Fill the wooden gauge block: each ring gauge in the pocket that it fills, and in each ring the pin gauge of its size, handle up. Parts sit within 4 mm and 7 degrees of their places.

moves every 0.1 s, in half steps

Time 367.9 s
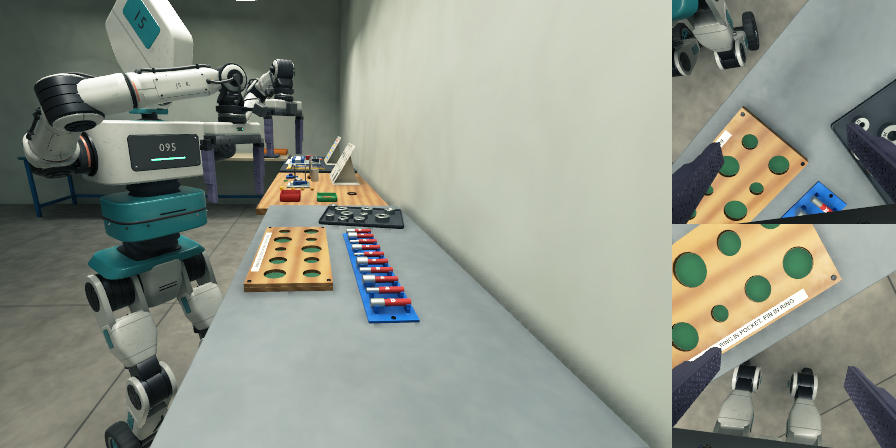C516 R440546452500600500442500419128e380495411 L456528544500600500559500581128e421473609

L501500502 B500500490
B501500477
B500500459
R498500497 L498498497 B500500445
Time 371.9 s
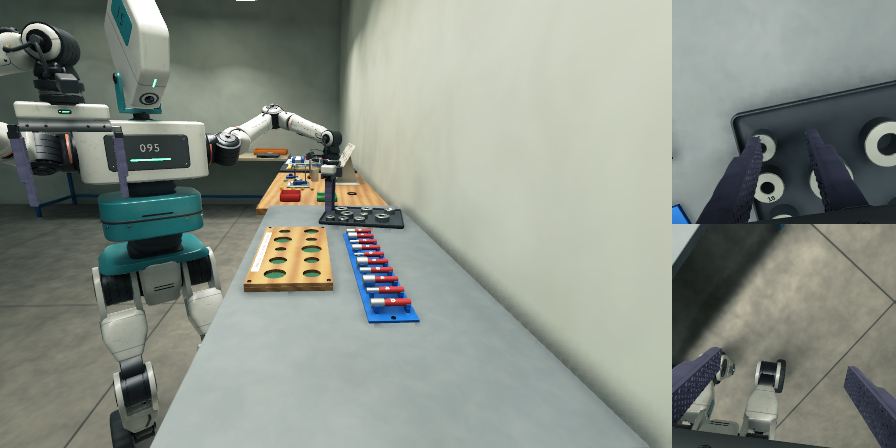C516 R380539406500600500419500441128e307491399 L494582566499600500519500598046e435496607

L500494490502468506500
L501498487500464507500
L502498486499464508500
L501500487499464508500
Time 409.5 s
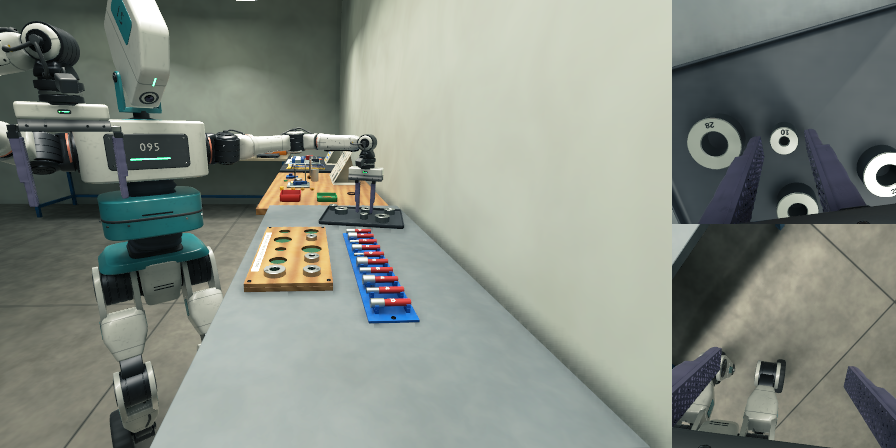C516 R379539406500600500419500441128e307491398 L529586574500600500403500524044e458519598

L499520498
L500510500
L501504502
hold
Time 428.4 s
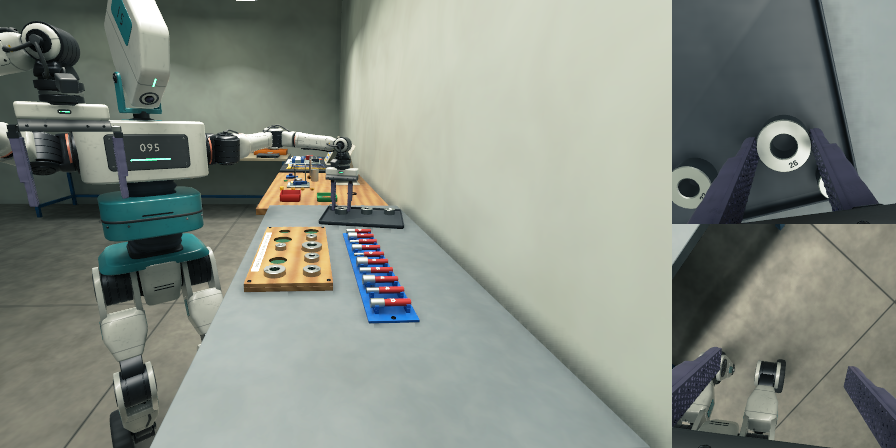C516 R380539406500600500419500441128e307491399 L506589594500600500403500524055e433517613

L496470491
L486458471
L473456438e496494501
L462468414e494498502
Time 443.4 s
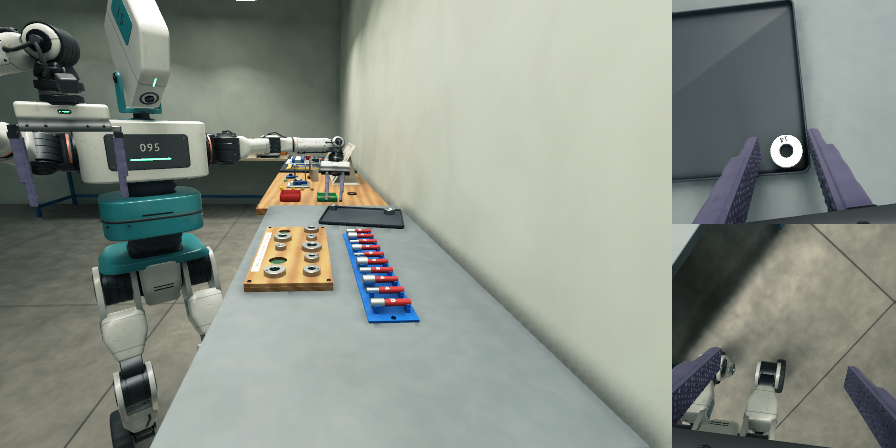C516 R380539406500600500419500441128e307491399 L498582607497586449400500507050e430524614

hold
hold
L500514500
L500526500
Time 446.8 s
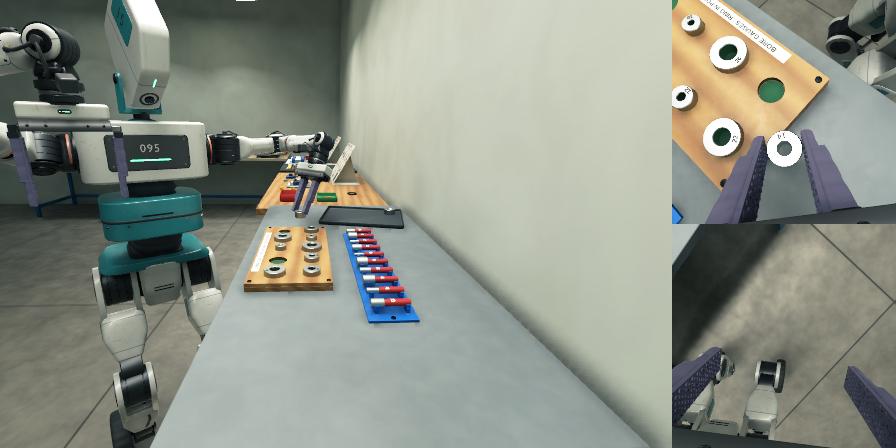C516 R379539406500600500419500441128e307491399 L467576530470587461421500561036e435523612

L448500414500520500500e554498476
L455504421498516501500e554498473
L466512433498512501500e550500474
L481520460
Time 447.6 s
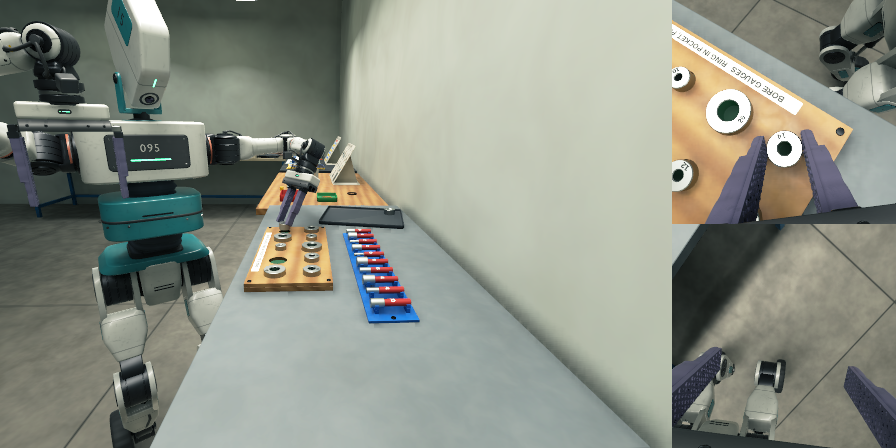C516 R380539406500600500419500441128e307491399 L458581514466587464428500569036e448523606

hold
hold
L502504499
L500508497
L499510498
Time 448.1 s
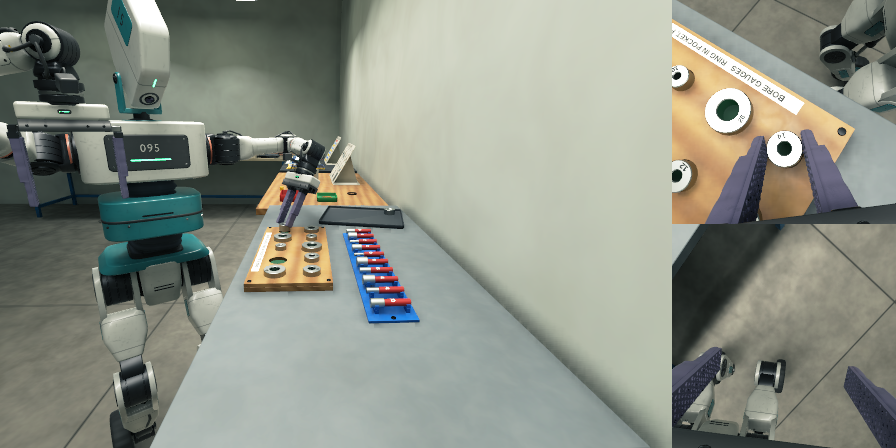C516 R380539406500600500419500441128e307491399 L458582513466587464428500569036e448523605

L500510500
L501508502
L500508500
L500510500
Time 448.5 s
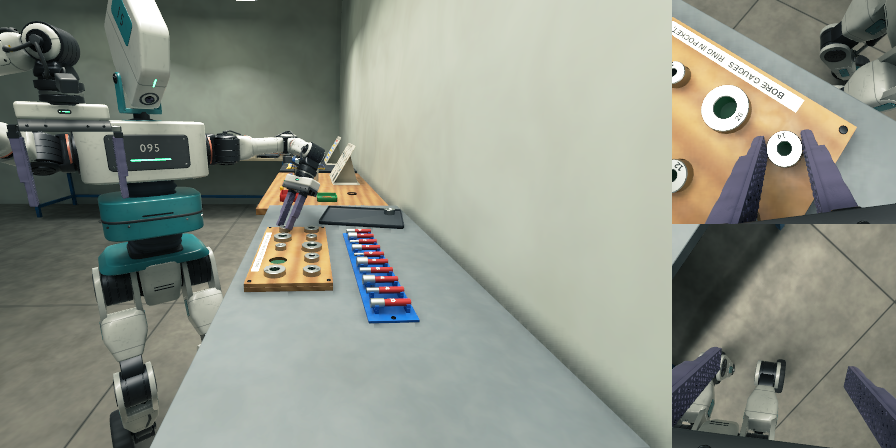C516 R380539406500600500419500441128e307491399 L458584514466587464428500569036e448522605

L500510500
hold
L500502500500502500500
hold
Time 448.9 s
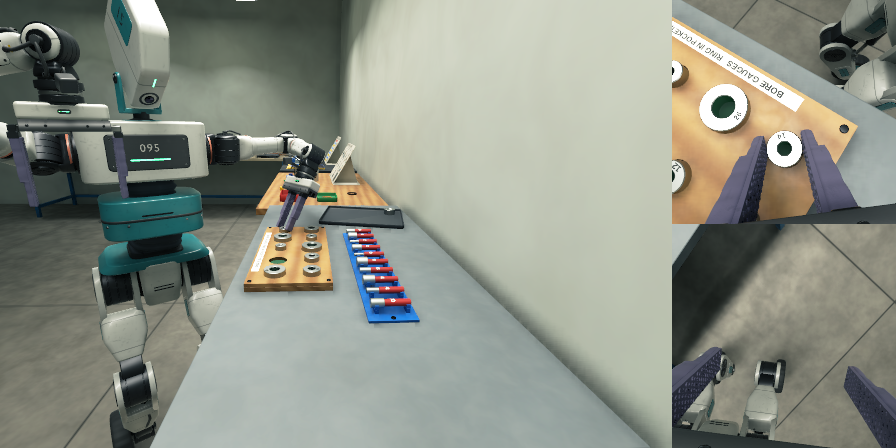C516 R379539406500600500419500441128e307491399 L458585513465587464428500570036e449522605

hold
L500500500
hold
hold
hold
L500500500500500500510
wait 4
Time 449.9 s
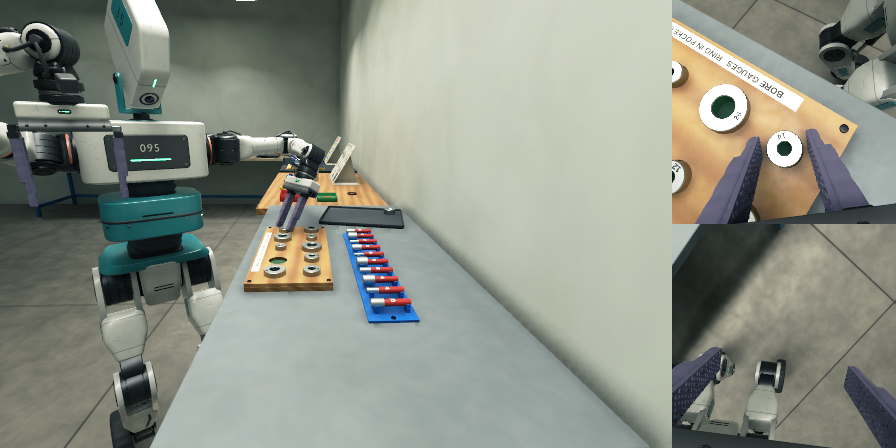C516 R379539406500600500419500441128e307491399 L458585513465587464428500570046e449522605

hold
hold
L505488504
L510472510
L533470528503500498500
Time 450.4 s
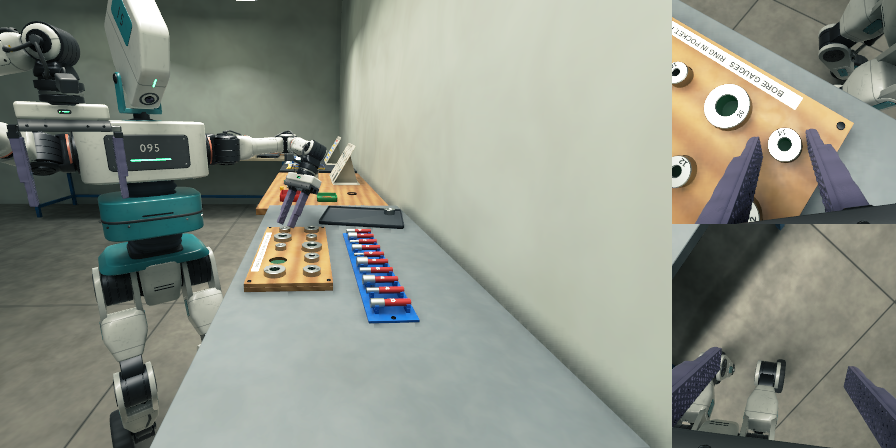C516 R379539406500600500419500441128e307491399 L460581515465587465428500570046e448522606

L560480548507502493512
L576490564512504489500
L583498570515504487500e505498496
L588504574517504483500e508500494
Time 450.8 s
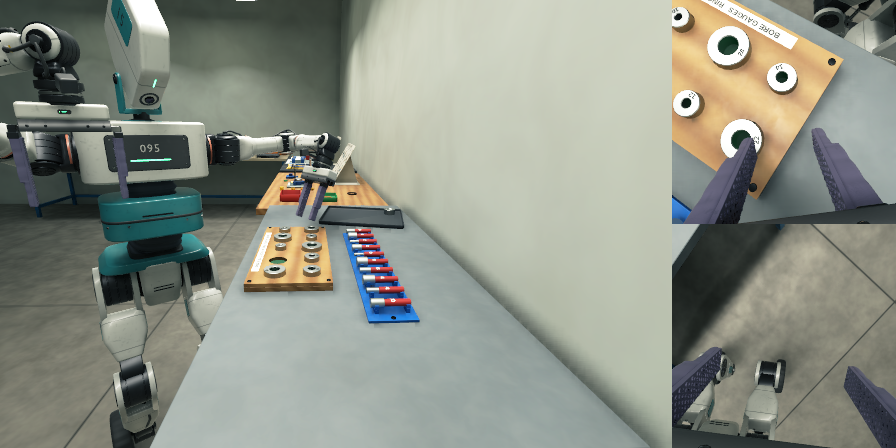C516 R379539406500600500419500441128e307492399 L477579529472592473430500571058e448521606

L591504575519506481500e511502495
L591504575519506481500
L590504573518504480500
L590504576519504479500
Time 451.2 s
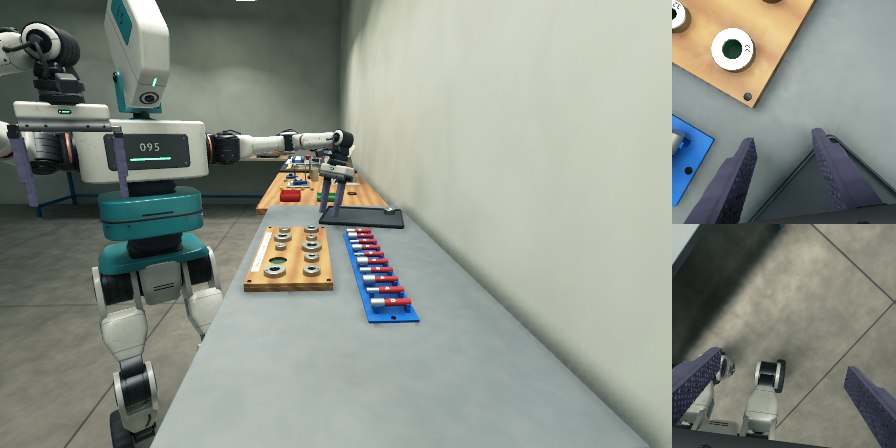C516 R379539406500600500419500441128e307491399 L496580545485598485432500574058e450521604

L591502575519506479500
L591502575518506480500e515498489
L591502575518504480500e516502488
L591500575519504479500e516502488
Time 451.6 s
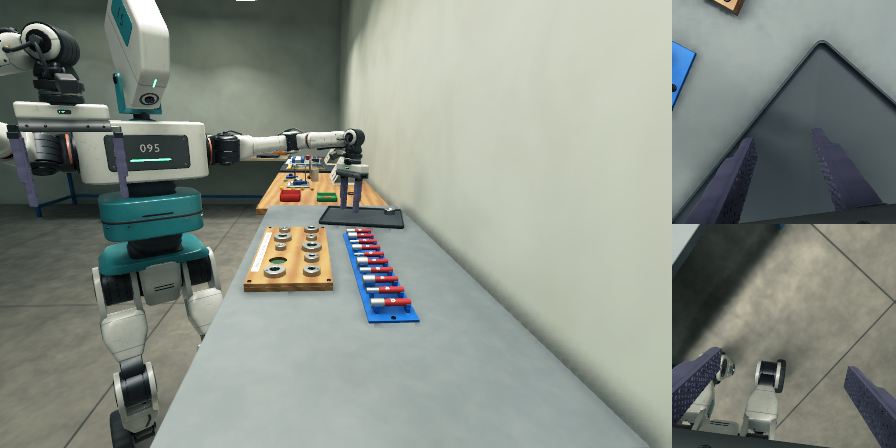C516 R380539406500600500419500441128e307492399 L516580562498600498435500576058e453520602

L593500573519506479500
L593500573516506478500
L593500573516506478500
L594500575518506477500
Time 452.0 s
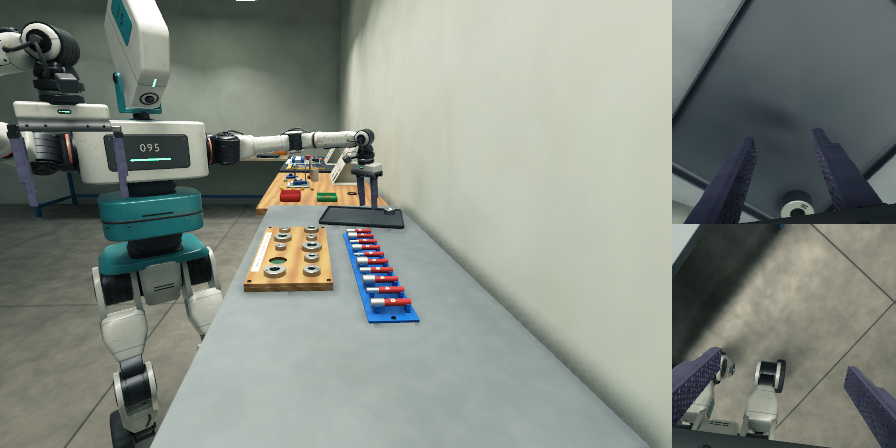C516 R379539406500600500419500441128e307491399 L535580578513599510438500579058e457519599

L593500573518506477500
L591500570515504479500e526510478
L587500568514504482500
L569506554511504487500
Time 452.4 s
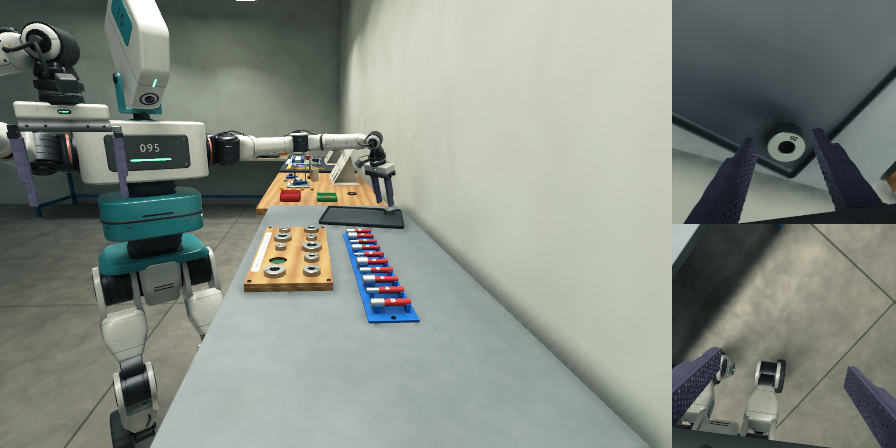C516 R380539406500600500419500441128e307491399 L554580593525595519441500581058e462521594

L545514534506502491500
L523512515
L511504505
hold
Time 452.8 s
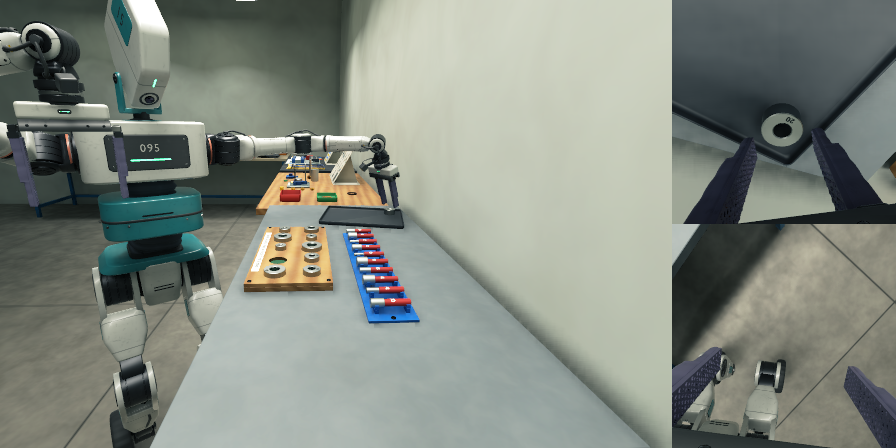C516 R379539406500600500419500441128e307491399 L558582596528594520441500581058e465521591

hold
L500514500
L500526500
L500528500
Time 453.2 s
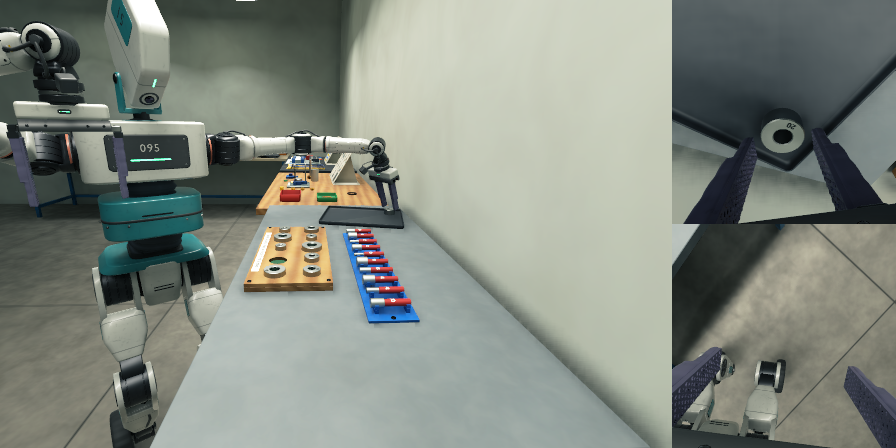C516 R379539406500600500419500441128e307491399 L558586596528594520441500581058e465521591

L502520499
L500512500
hold
hold
L500498500500500500478
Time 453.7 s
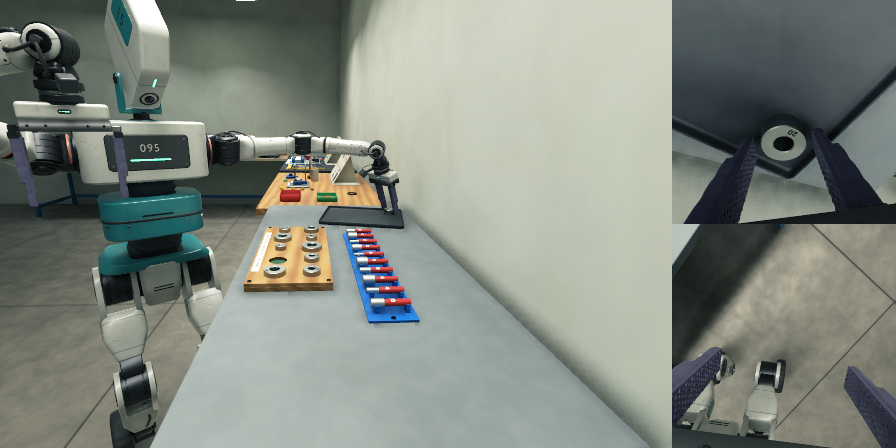C516 R379539406500600500419500441128e307491399 L558588596528594520441500581058e465521591

hold
L500500500
hold
hold
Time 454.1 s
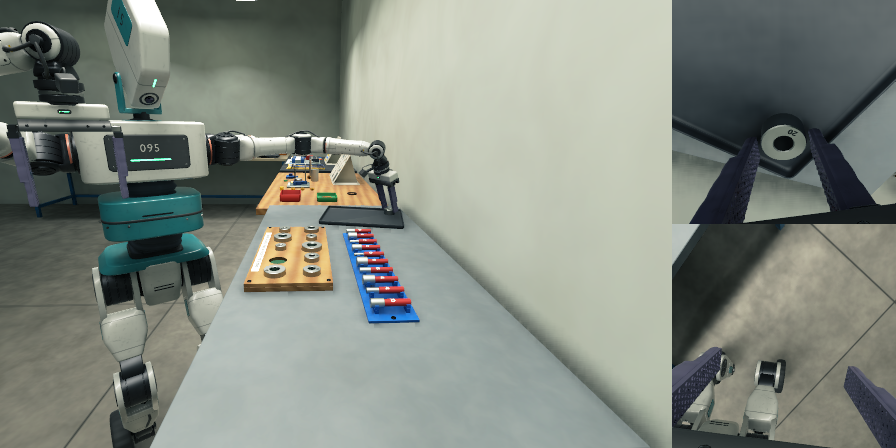C516 R379539406500600500419500441128e307491399 L558588596528594520441500581045e465521591

hold
L499496498
L496478495
L493458487
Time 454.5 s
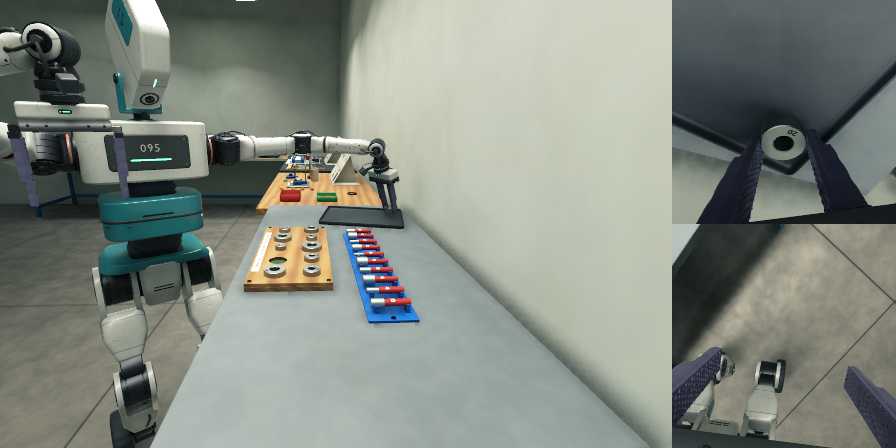C516 R380539406500600500419500441128e307491399 L558586595528594520441500581045e464521592

L477448465500500500500
L460450438
L447466420e481502521
L441484412e486504515
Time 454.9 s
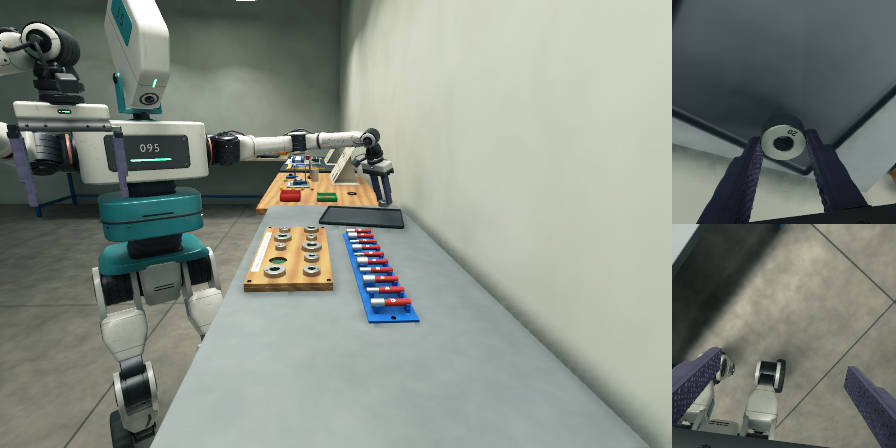C516 R379539406500600500419500441128e307491399 L549576581528594521441500581045e461520595

L439494406
L436498405
L436500405
L438500404
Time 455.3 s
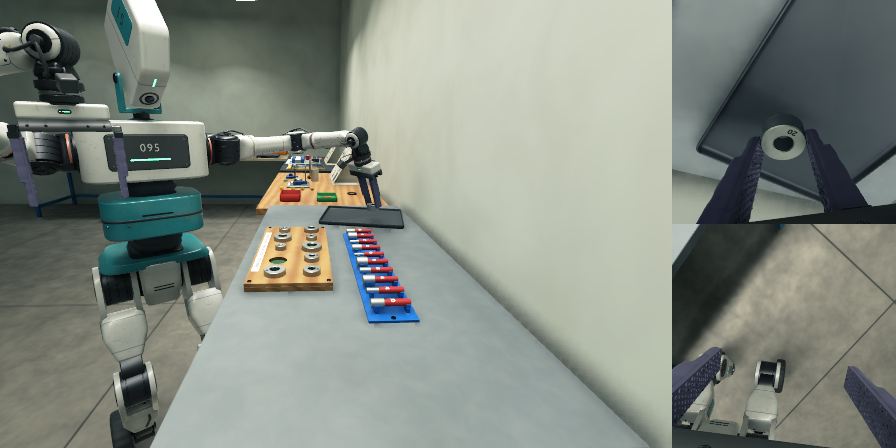C516 R379539406500600500419500441128e307491399 L535576561529594521441500581045e459520597

L438502404
L438500404
L438500404
L436500405
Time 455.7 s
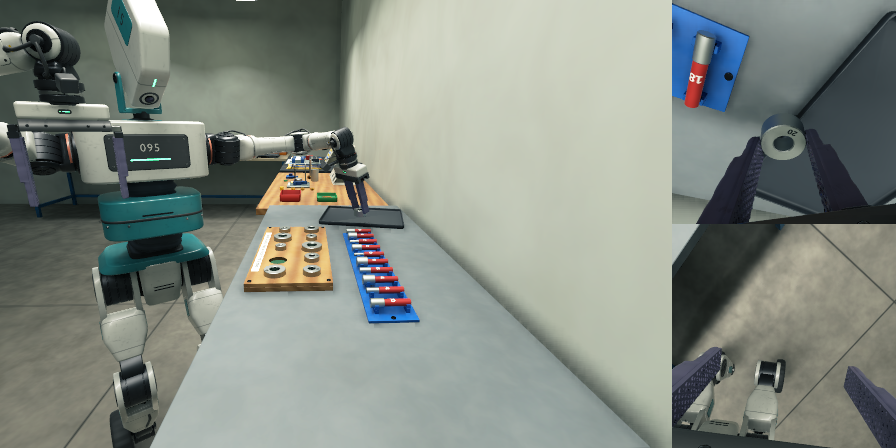C516 R380539406500600500419500441128e307491399 L523576543528594520441500581045e464520592

L438500404
L439500406
L439500406
L437500407
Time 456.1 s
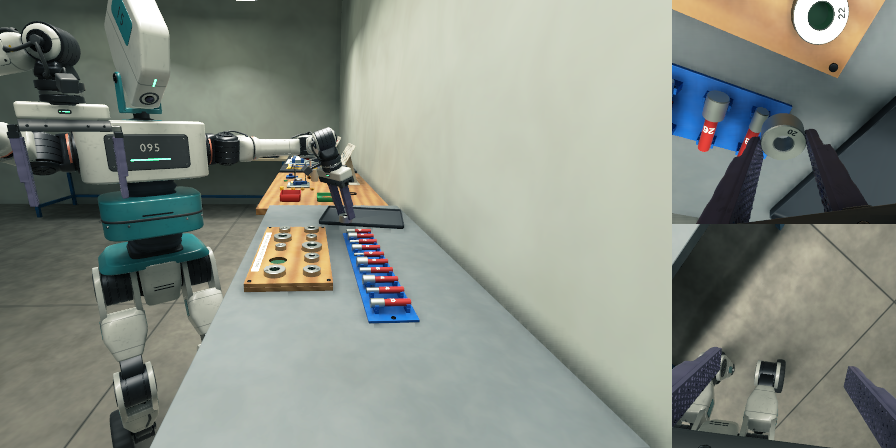C516 R380539406500600500419500441128e307491399 L510576523528594520441500581045e472523581

L437500407
L439500406e539510415
L439500406e535502408
L439498406e528498403
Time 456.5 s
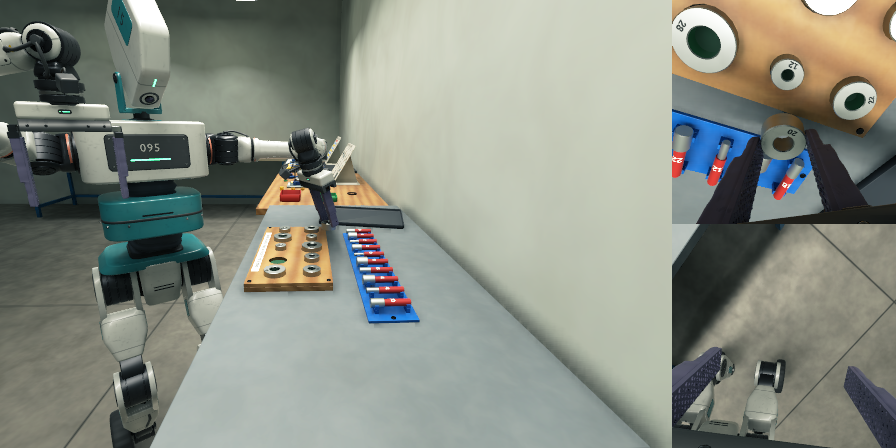C516 R380539406500600500419500441128e307491399 L496576502528594521441500581045e481525562

L437498407e523488402
Re500500500 L437498407e513472402
L439498406e505458402
L440498407e496450399
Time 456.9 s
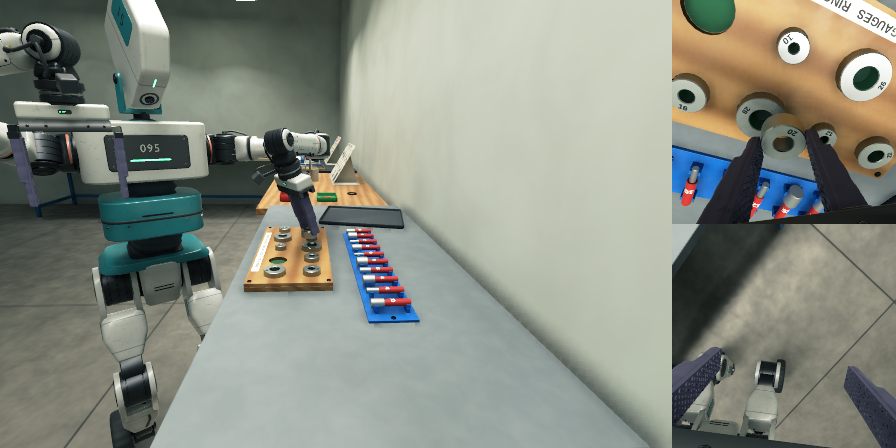C516 R380539406500600500419500441128e307491399 L481576479528594521441500581045e484520540

L439498409e487448401
L439500409e477446400
L443506411e471458405
L447512417e469482414
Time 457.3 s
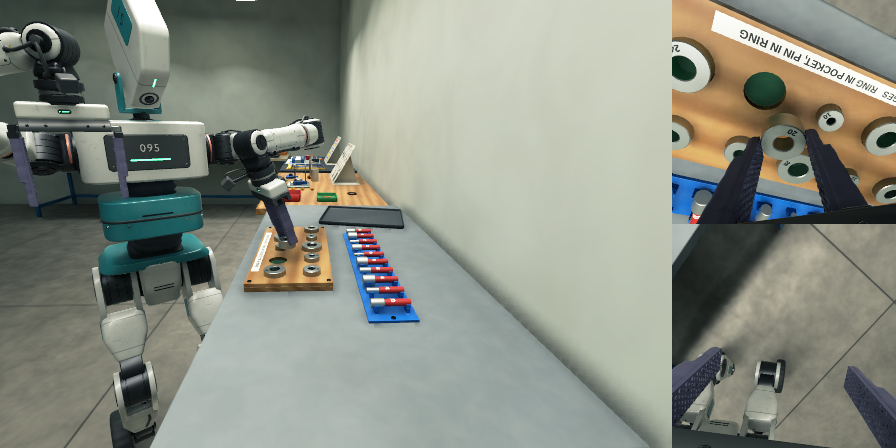C516 R379539406500600500419500441128e307491399 L468577460528594521441500581045e479509517

L462522444e478504439
L480528472e489512468
L493520490
hold
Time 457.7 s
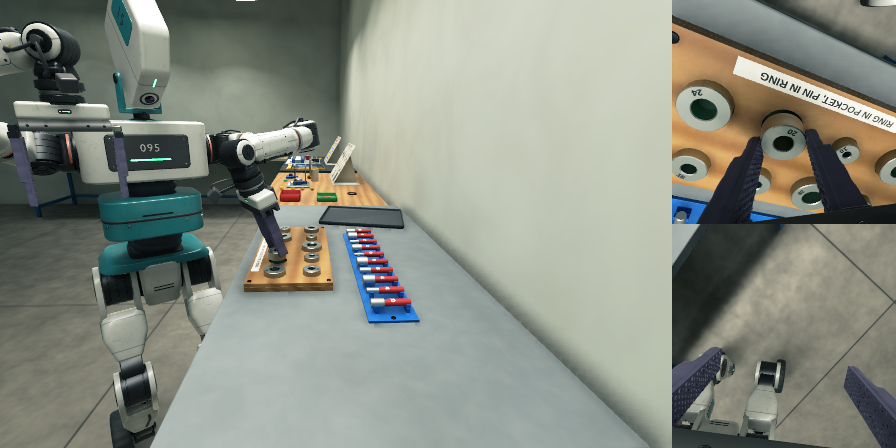C516 R380539406500600500419500441128e307491399 L464582454528594520441500581045e476510508

hold
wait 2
L503502500
L504506502
L501510502
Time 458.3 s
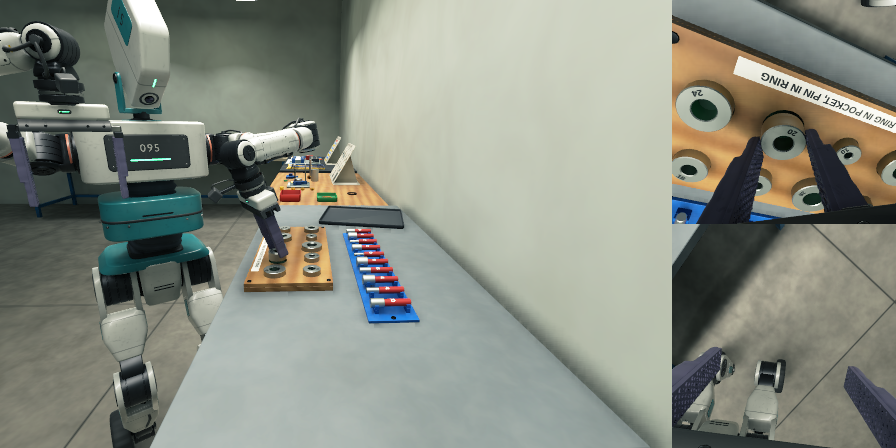C516 R379539406500600500419500441128e307491399 L465582454528594520441500581045e476511509

L500510500
L500508500
L500508500
L500508500
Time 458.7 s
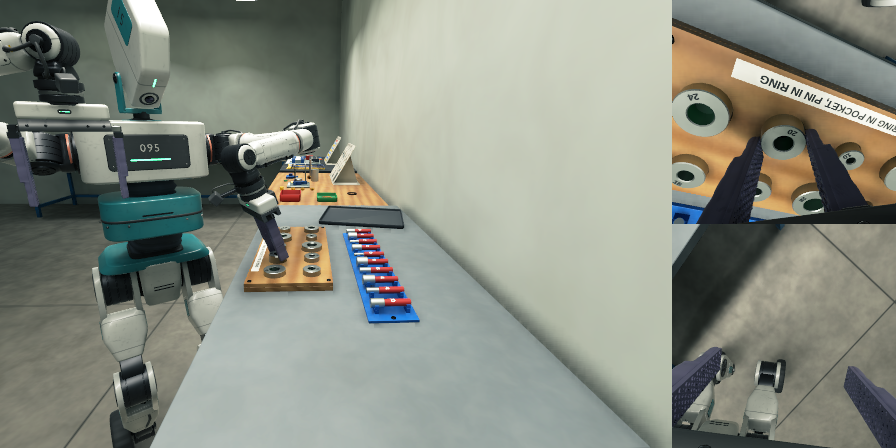C516 R380539406500600500419500441128e307491399 L465585454528594520441500581045e476512508

L500508500
hold
hold
hold
L500500500500500500510
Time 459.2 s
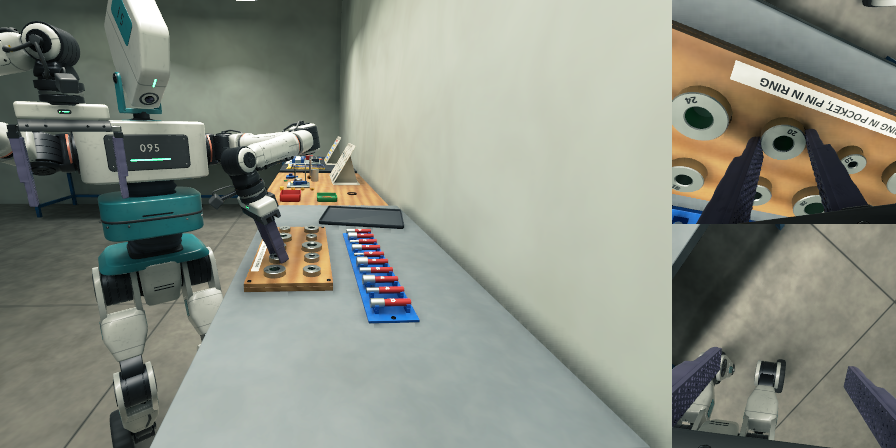C516 R380539406500600500419500441128e307491399 L465586454528594520441500581045e476512508

hold
hold
hold
L498490501
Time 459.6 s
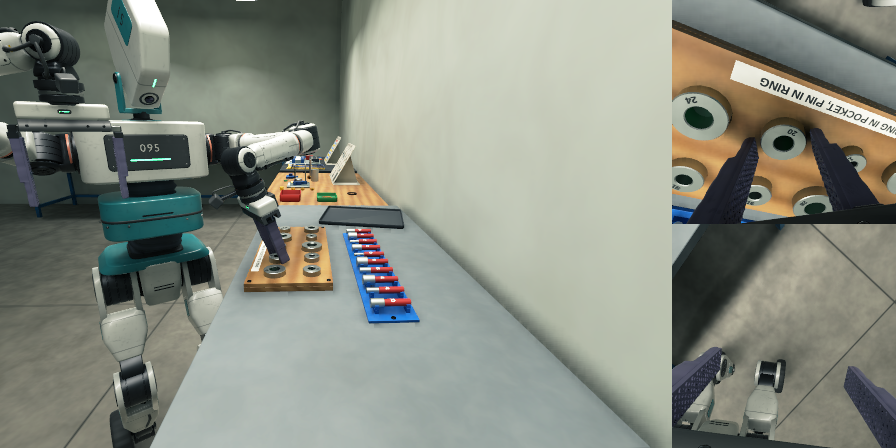C516 R379539406500600500419500441128e307491399 L465586454528594520441500581055e476512508

L498470501
L498450504498494504500
L497438510495484506500e500458520
L496430518493476507476e501448532
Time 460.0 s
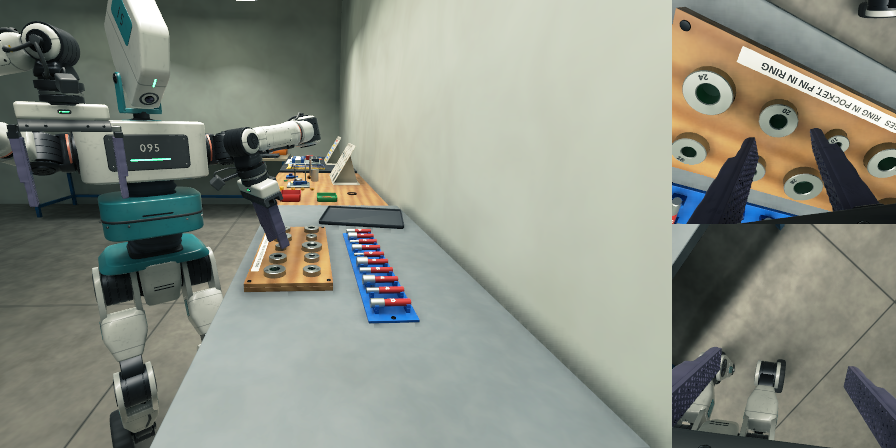C516 R380539406500600500419500441128e307491399 L464574455524595519435501576055e476507511

L493428527491472511500e505458544
L492432540489470513500e508464559
L492440550488468511500e509466570
L489450560489468508500e510478579
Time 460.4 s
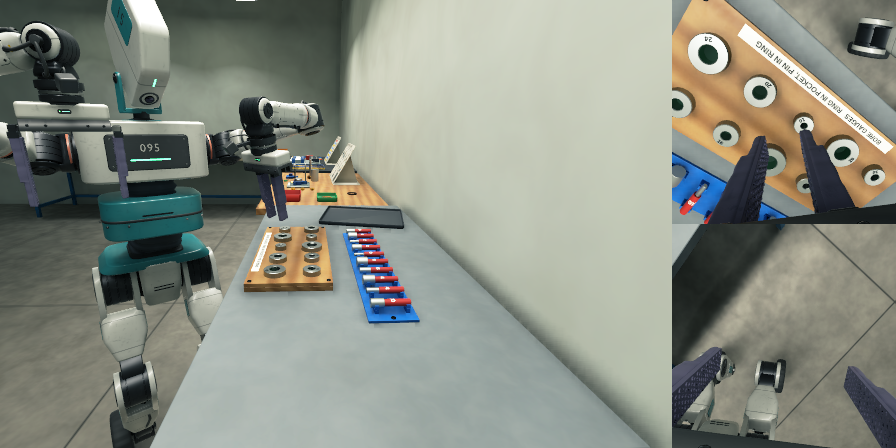C516 R380539406500600500419500441128e307491399 L463561463513598515421501562034e478498524

L488462568489468508500e511496586
L490472574487468509500e509510595
L490480579487468509500e506518597
L491488576489470508500
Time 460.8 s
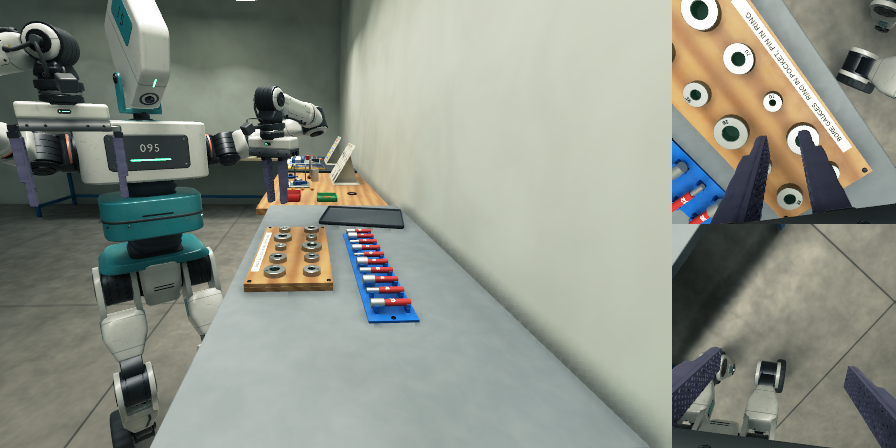C516 R380539406500600500419500441128e307491399 L460554481503600506408500538031e480500545

L491494573489472505500
L493498562491476504500
L494500549495486504500
L496502532
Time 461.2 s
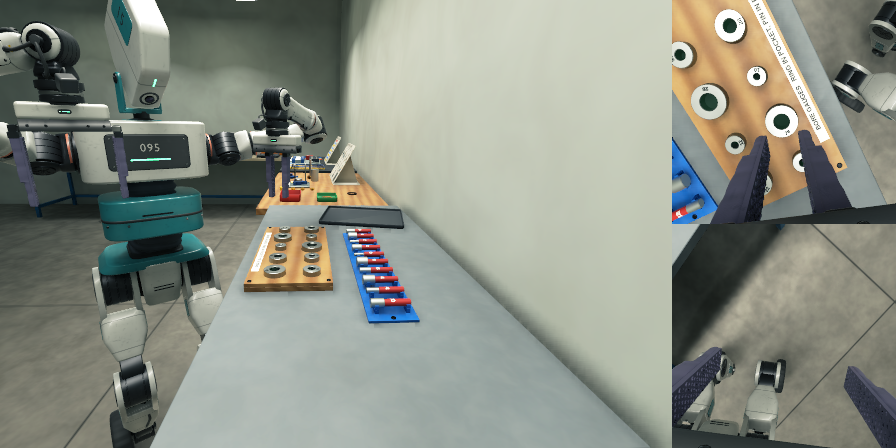C516 R379539406500600500419500441128e307491399 L458554493500600499403500525031e479507562

L499500513500498500500
hold
hold
hold
B500500497
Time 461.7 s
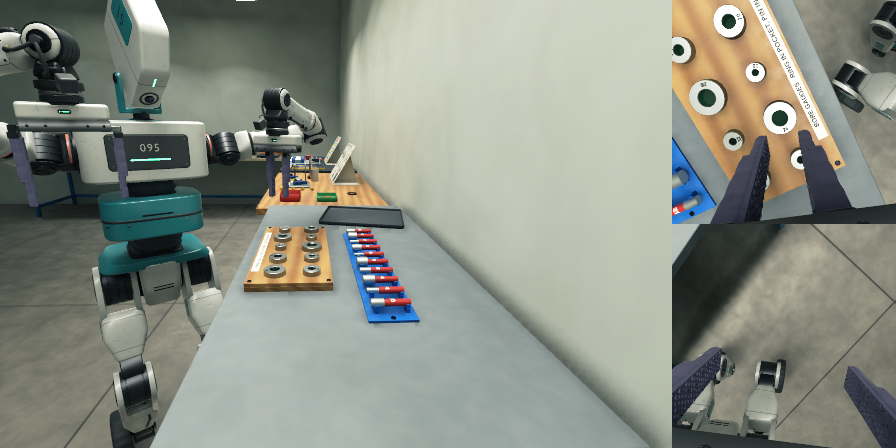C516 R379539406500600500419500441128e307491399 L458554494500600499403500524031e479507564

B500500490
B500500485
B500500489
B504500493
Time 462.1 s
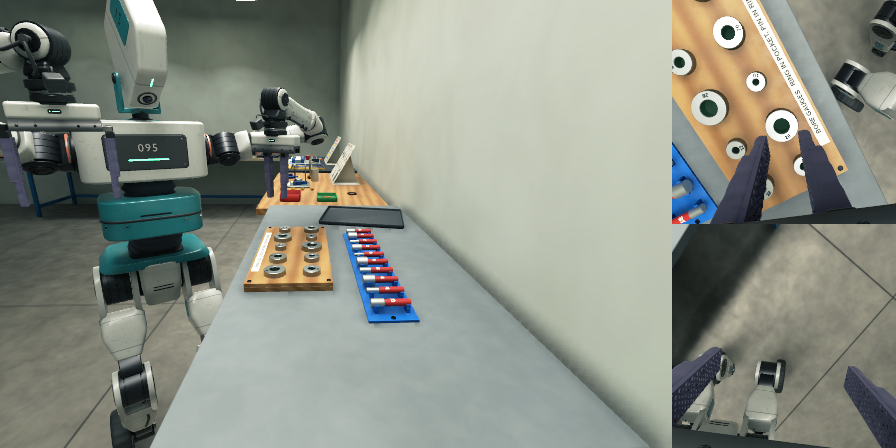C516 R376539405500600500417500444128e304491400 L458554490500600500404500527031e480507559

B511500488
B521500476
R499502496 B530499464
B539498454
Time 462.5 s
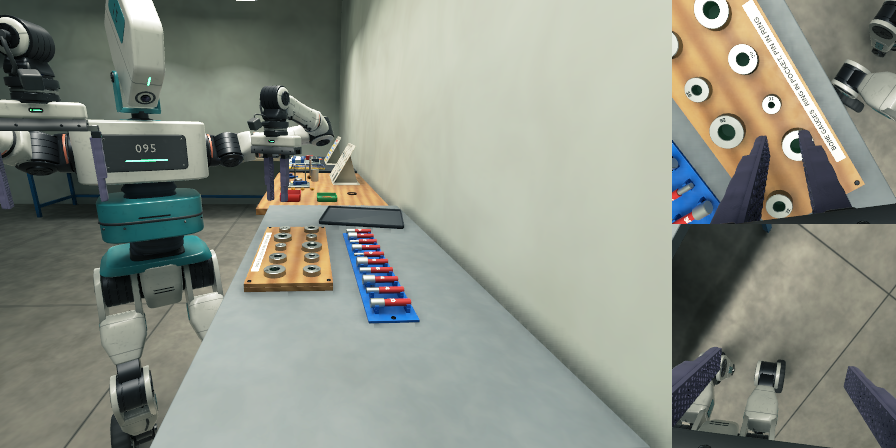C516 R373539397500600500414500450128e300491397 L460554477500600499406500534031e487507544

B547498445
R499502498 L499500496 B553497438
B558496432
L499500498502502499500 B562496427
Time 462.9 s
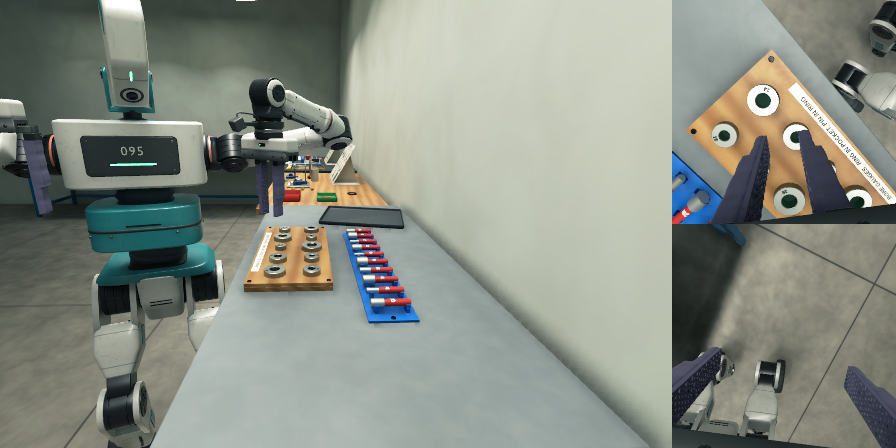C516 R362539375500600500406500466128e290491388 L462554437500600499414500550031e501507498

B564496423
R499500498 L499502498500500500500 B565495422
B565495422
B564495424
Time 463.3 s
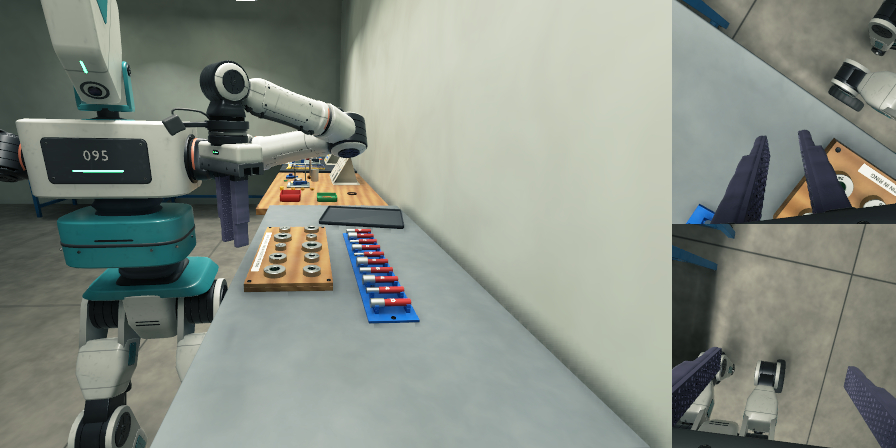C516 R341539351500600500401500489128e275491380 L454554387500600500428500570031e506507437

B561496427
B557496432
L501498502 B552497439
B545498447
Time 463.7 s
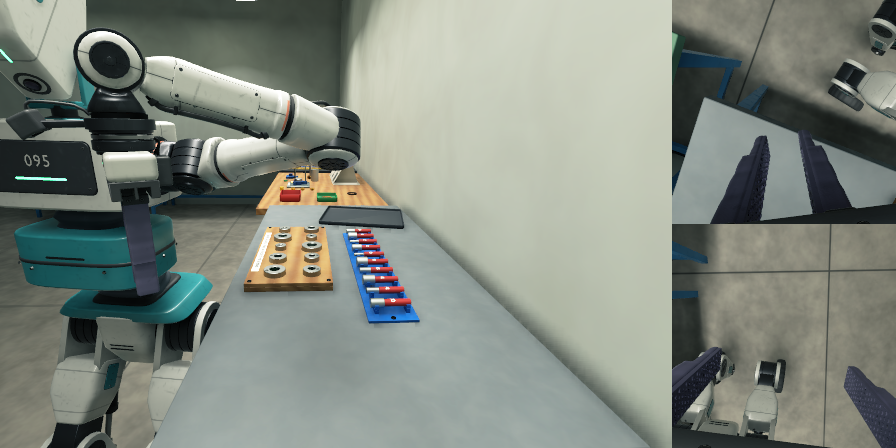C516 R319539334500600500401500510128e260491377 L437554346500600500444500583031e498507384

R501500502 B537499456
B529499466
L501500504 B520499476
R503498500 B510500487
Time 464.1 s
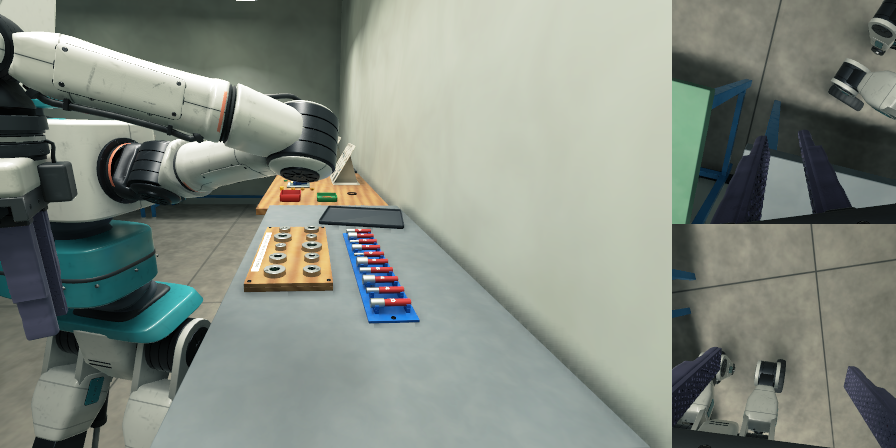C516 R306539327500600500402500521128e253491376 L425554326500600500454500589031e490507357

L502498503 B503500498
B501500507
B502500513
B504500519
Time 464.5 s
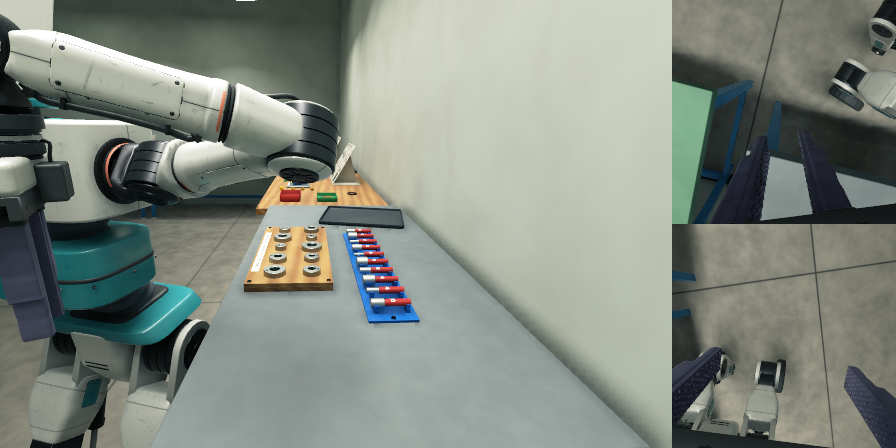C516 R308539325500600500402500520128e253491373 L426554326500600500453500588031e491507358

B506500526
R502500499 L503500500 B507500533
B508501539
L501500502500498500500 B509501544
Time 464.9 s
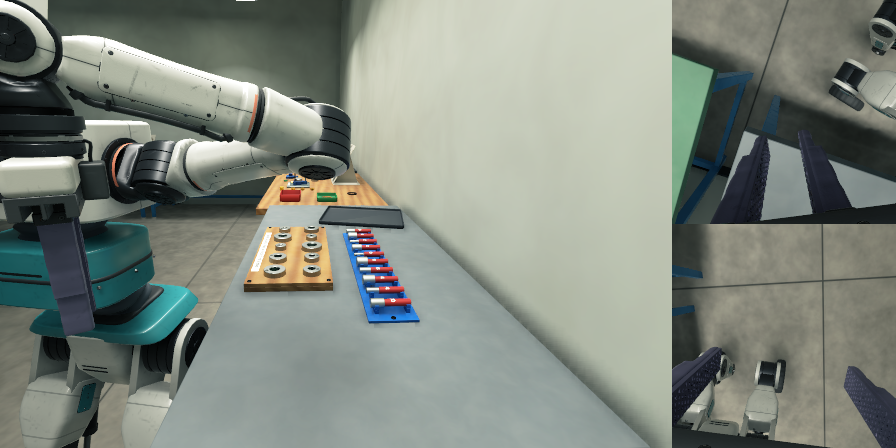C516 R317539317500600500401500510128e258491359 L434554329500600500444500583031e496507368

B510500550
B511500555
R500500500 B512501560
B513501565
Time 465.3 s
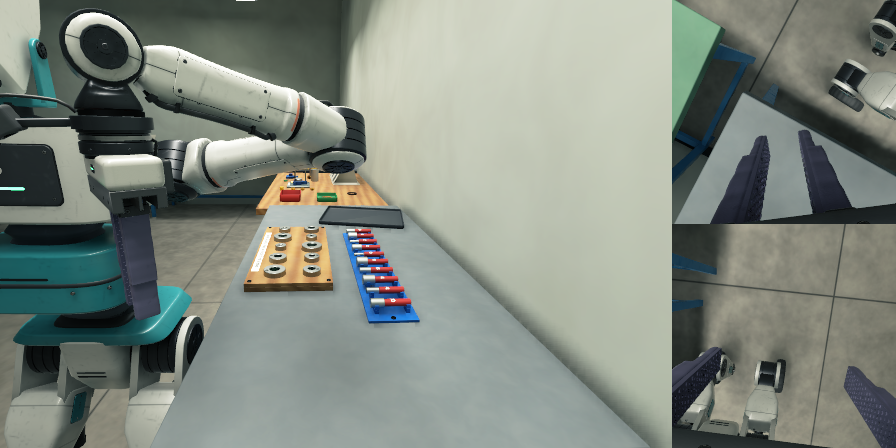C516 R334539305500600500400500494128e269491337 L448554337500600500431500572031e502507385

R503500500 B514501569
B515501572
B516501576
B516501579
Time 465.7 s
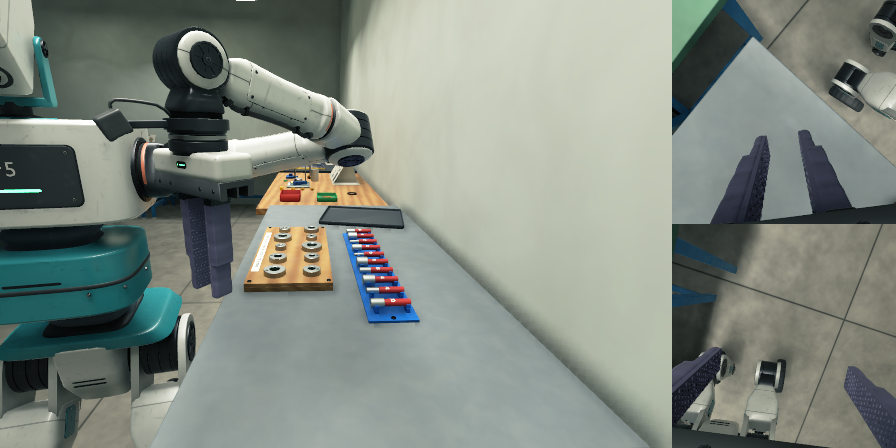C516 R356539295500600500403500475128e289491311 L462554348500600500418500558031e506508409

B516501581
L501500502 B516501582
B517501583
B517501584
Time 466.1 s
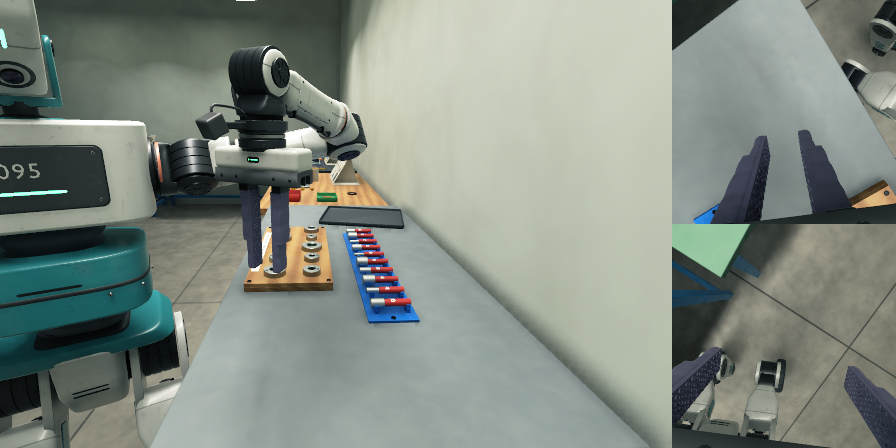C516 R391539289500600500414500449128e318491288 L477554369500600500406500533031e504508436

R502500499 B517502584
B517502584
B517501583
B516501581
